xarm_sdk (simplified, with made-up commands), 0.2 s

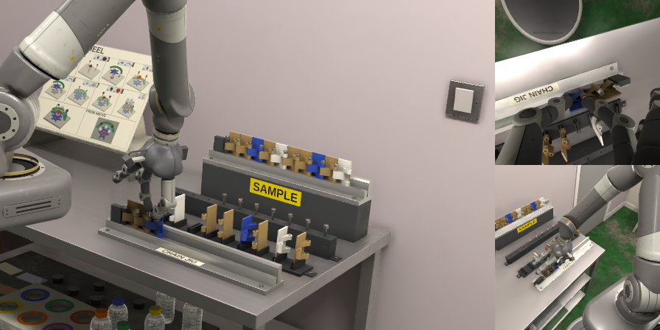R 470 83 105, 2 22 -98, 9 97 22, 16, tips 0 -21 176, 30 124 158, 0 18 176, -30 123 158. Base. Camera -623 -1369 775, 66 69 -29, 74 -67 8
arm.set_servo_cartesian([469.8, 83.2, 105.2, 167.5, 0.0, 175.0])
arm.set_gripper_position(89)
arm.move_thumb(0.0, -21.4, 175.7)
arm.move_index(30.3, 123.9, 157.6)
arm.move_middle(0.0, 17.8, 176.4)
arm.move_ring(-30.3, 123.4, 158.2)
base.move(0.0, 0.0, 0.0)

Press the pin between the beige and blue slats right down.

arm.set_servo_cartesian([468.8, 82.4, 89.8, 168.1, -0.2, 174.9])
arm.set_gripper_position(120)
arm.move_thumb(0.0, -21.3, 175.6)
arm.move_index(30.3, 123.8, 157.6)
arm.move_middle(0.0, 22.5, 179.6)
arm.move_ring(-30.3, 124.0, 157.9)
